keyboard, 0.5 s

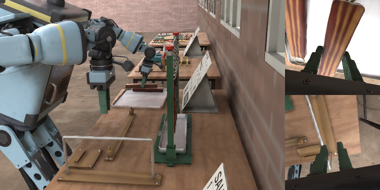R -123 304 887, 0 100 0, -15 0 -99, 20. L -13 497 1886, -23 97 6, -20 1 -98, 41. Base. Camera 576, -1 29 96, 100 4 0

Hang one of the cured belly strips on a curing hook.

L> r3 s8 x10
